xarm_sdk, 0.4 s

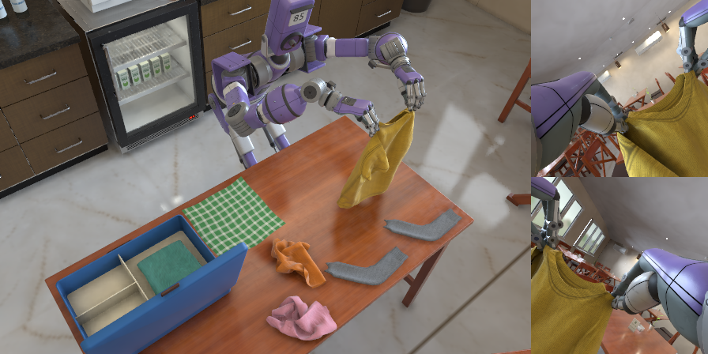R 721 -105 456, 64 26 -73, 67 27 69, 0, tips 14 43 124, 22 52 126, 5 46 124, -13 47 122. L 720 64 458, 64 -27 -72, -67 28 -69, 0, tips 15 -42 125, 21 -53 126, 3 -49 126, -13 -47 121. Base. Camera 1343 -1045 1486, -49 41 -77, 61 79 3
right.set_servo_cartesian([720.8, -104.9, 455.9, 136.5, -0.1, 112.2])
right.set_gripper_position(0)
right.move_thumb(14.2, 42.6, 124.4)
right.move_index(21.9, 51.7, 126.1)
right.move_middle(4.7, 45.7, 124.2)
right.move_ring(-12.9, 47.3, 121.7)
left.set_servo_cartesian([720.1, 63.8, 457.9, -136.2, 0.0, -112.6])
left.set_gripper_position(0)
left.move_thumb(14.6, -41.6, 125.3)
left.move_index(20.6, -53.1, 126.4)
left.move_middle(3.1, -49.4, 125.5)
left.move_ring(-12.9, -46.9, 121.2)
base.move(0.0, 0.0, 0.0)

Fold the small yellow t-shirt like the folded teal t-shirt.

right.set_servo_cartesian([787.5, -104.9, 481.6, 128.4, 0.2, 108.6])
right.move_thumb(19.4, 74.7, 107.7)
right.move_index(18.5, 28.8, 115.1)
right.move_middle(5.0, 38.1, 119.7)
right.move_ring(-12.9, 47.2, 121.7)
left.set_servo_cartesian([786.4, 63.5, 483.9, -128.2, 0.3, -108.5])
left.move_thumb(18.8, -77.2, 107.6)
left.move_index(19.2, -30.2, 116.2)
left.move_middle(4.9, -38.9, 119.7)
left.move_ring(-12.8, -47.2, 121.6)
